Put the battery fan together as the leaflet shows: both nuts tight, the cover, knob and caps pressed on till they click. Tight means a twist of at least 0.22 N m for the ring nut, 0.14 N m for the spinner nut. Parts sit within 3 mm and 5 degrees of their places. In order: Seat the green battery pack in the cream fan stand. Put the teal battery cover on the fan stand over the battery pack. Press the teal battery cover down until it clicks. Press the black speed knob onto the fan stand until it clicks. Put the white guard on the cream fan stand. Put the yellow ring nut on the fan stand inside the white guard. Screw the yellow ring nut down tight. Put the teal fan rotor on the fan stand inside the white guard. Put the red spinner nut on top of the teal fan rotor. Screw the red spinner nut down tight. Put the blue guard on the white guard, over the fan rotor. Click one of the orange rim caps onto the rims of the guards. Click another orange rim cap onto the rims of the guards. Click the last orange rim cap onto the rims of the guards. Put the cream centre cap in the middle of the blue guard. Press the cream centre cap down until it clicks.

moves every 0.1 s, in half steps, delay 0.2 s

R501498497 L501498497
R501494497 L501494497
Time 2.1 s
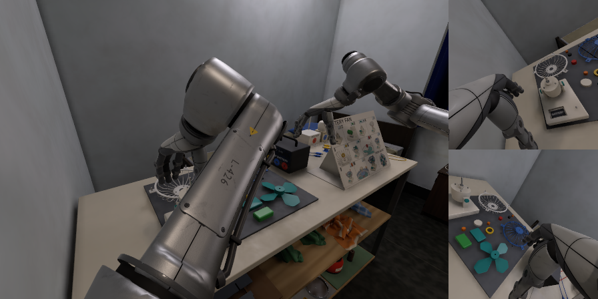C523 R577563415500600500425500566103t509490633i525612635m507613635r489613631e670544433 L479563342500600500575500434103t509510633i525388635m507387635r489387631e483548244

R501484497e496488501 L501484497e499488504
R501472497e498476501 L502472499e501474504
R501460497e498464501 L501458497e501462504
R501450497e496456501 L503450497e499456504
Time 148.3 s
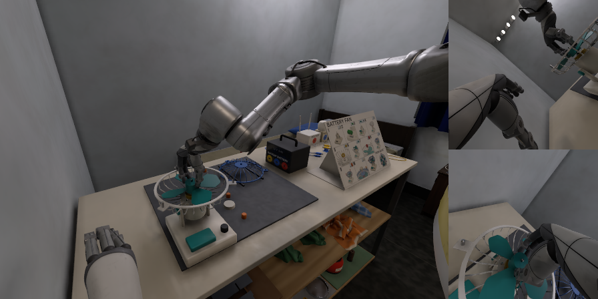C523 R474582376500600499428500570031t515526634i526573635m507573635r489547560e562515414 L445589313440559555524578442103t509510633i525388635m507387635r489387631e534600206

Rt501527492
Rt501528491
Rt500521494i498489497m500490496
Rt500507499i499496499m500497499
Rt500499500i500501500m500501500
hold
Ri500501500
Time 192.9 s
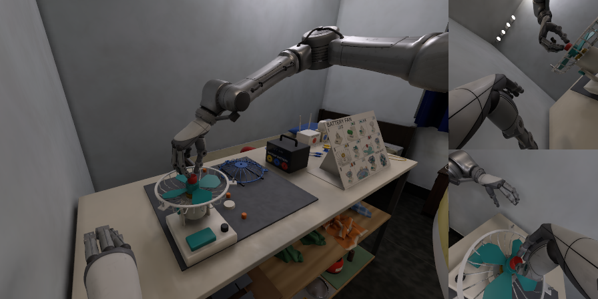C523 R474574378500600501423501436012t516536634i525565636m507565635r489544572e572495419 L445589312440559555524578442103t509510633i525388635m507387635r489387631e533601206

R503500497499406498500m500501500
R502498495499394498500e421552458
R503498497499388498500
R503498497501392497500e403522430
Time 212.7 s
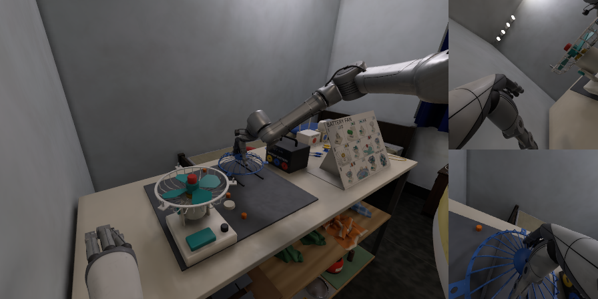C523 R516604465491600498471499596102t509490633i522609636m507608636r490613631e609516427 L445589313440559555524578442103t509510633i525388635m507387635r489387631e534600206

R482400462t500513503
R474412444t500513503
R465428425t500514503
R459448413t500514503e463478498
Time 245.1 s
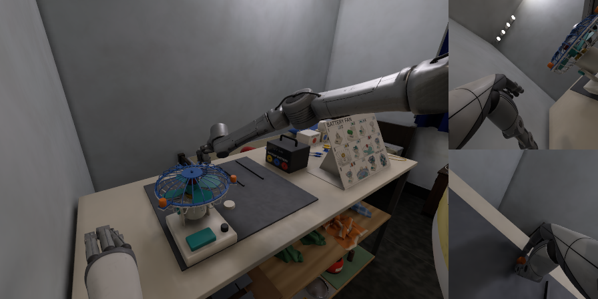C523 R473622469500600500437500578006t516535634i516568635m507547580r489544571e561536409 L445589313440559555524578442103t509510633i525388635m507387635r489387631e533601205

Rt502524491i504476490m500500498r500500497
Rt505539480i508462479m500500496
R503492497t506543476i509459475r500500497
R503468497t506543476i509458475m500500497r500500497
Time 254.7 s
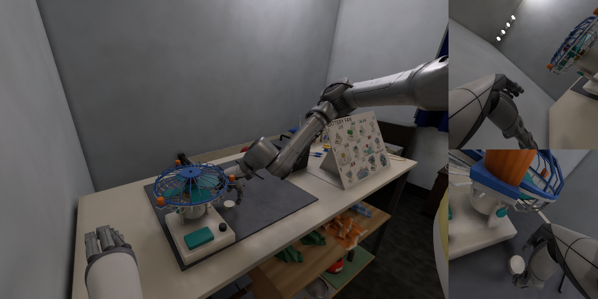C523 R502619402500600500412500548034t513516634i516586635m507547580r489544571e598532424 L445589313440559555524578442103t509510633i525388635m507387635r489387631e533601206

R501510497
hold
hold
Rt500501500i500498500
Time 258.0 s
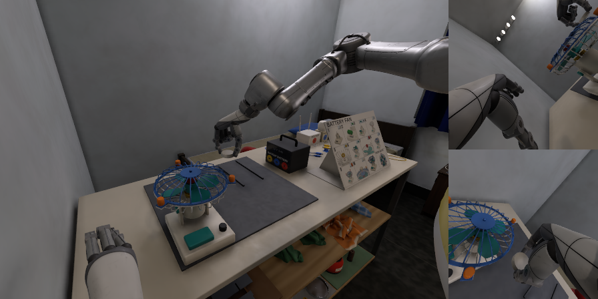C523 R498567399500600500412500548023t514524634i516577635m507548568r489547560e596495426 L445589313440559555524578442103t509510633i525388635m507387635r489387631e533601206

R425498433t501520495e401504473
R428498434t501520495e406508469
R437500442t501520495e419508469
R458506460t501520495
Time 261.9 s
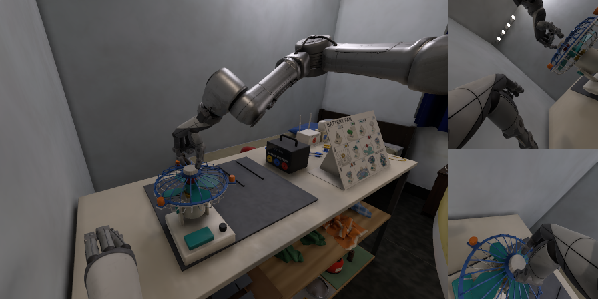C523 R473567378500600500412500548019t515526634i516576635m507547580r489543571e567498417 L445589313440559555524578442103t509510633i525388635m507387635r489387631e533601205

Rt502521493i503479493m500500497r500501498
Rt500501500i500498500m499500500r499500500
Rt499498502i499502502m500500501r500500501
Rt499495502i499505502m500500499r500500499
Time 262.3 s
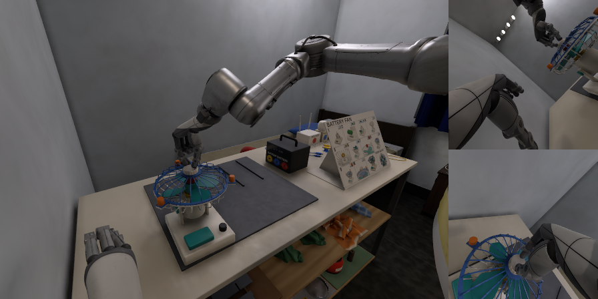C523 R473567378500600500412500548000t518543631i518557632m507547579r489544570e567498417 L445589313440559555524578442103t509510633i525388635m507387635r489387631e533601205

Rt501519493i503482493m500500497r500500497
R502500499t500500501i500501500m500500501r500500501
R502510499t499495502m500500502r500500502
R504522499
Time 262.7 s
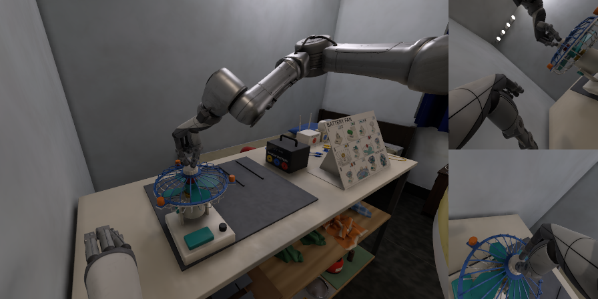C523 R473567378500600500412500548000t518544632i518556633m507547578r489544569e567498417 L445589313440559555524578442103t509510633i525388635m507387635r489387631e533601205

R504528501
R503536501t499495501i499504502
R503536501t499494501i499504502
Rt499494501i499505502
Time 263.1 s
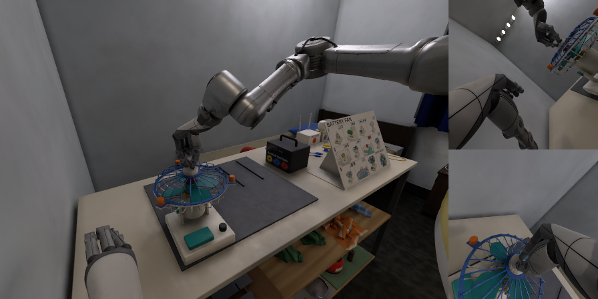C523 R473568378499600500412499548000t517542633i518561634m507547580r489544571e567499417 L445589312440559555524578442103t509510633i525388635m507387635r489387631e533601206

Rt499493502i499506502
Ri499508502
R504532501t498491502i498512502
R504512501t498486502i498517502e497494499
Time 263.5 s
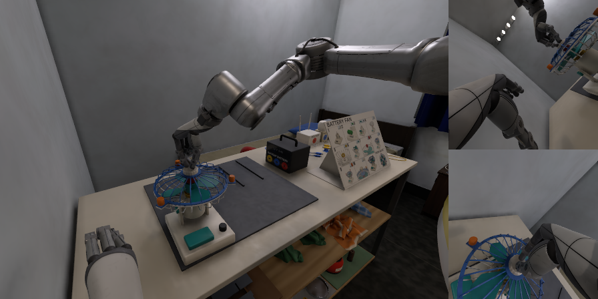C523 R473568378498600500412499548000t517540633i518559634m507547580r489544571e567500417 L445589313440559555524578442103t509510633i525388635m507387635r489387631e533601206

R504486501t497480502i498522502
R504456501t496474501i498526501
R510432499t497486499
R525436500t499495499i500505499
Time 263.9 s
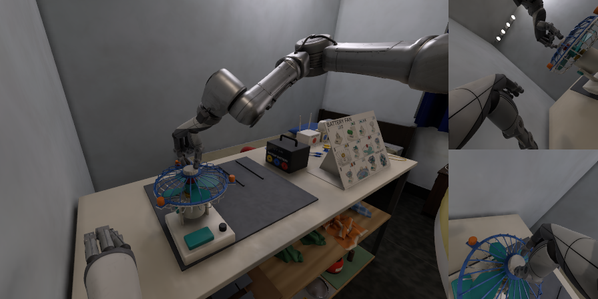C523 R473565378500600499412501548026t514521635i516581636m507547580r489544571e568496417 L444590313441559555524578442103t509510633i525388635m507387635r489387631e533600206

R542456504t500497500i501502500
R562476512t500497500i501502500e553478517
R581486518e572482523
R594492520i500501500e583488524
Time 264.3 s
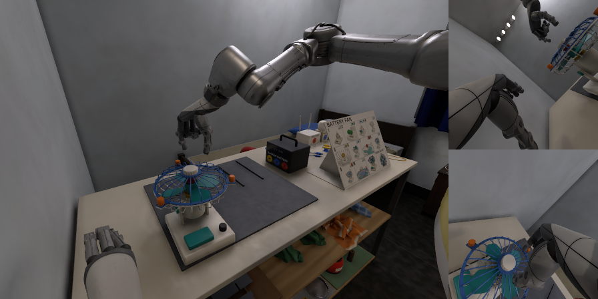C523 R479556379500600500412500548036t513515634i516587635m507547580r489544571e572490419 L445589312440559555524578442103t509510633i525388635m507387635r489387631e534600205

R593492518e584490521
R574494512
R549496508
R525498504
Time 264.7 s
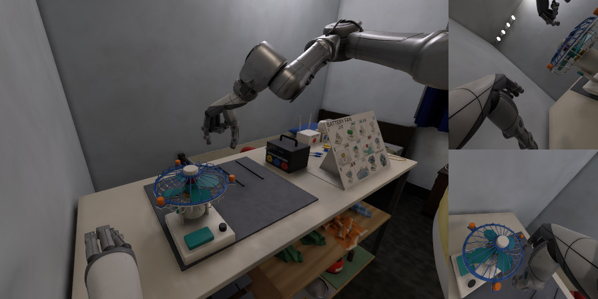C523 R499553383499600500412499548038t512513634i516589635m507547580r489544571e592487424 L445589313440559555524578442103t509510633i525388635m507387635r489387631e533601205

hold
hold
hold
hold
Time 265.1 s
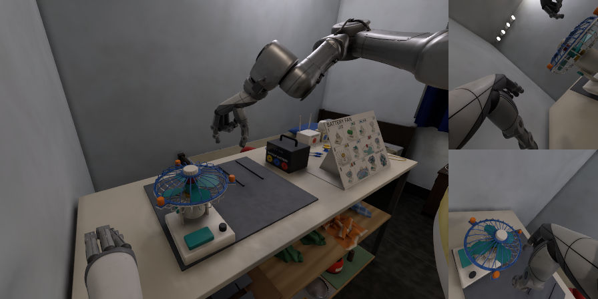C523 R502553384500600500412500548038t512513634i516589635m507547580r489544571e596487425 L445589313440559555524578442103t509510633i525388635m507387635r489387631e533601206

hold
hold
hold
hold
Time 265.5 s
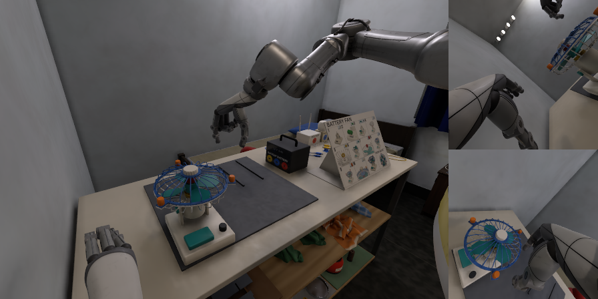C523 R502553384500600500412500548038t512513634i516589635m507547580r489544571e596487425 L445589313440559555524578442103t509510633i525388635m507387635r489387631e533601205

hold
hold
hold
hold
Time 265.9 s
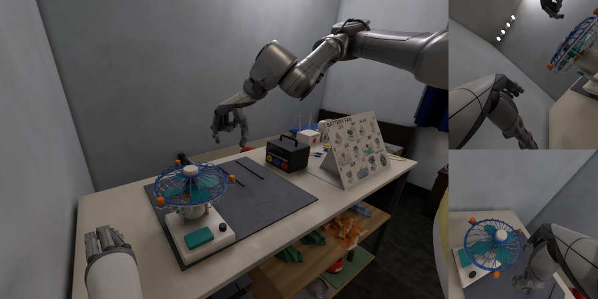C523 R502553384500600500412500548038t512513634i516589635m507547580r489544571e596487425 L445589313440559555524578442103t509510633i525388635m507387635r489387631e533601206

done
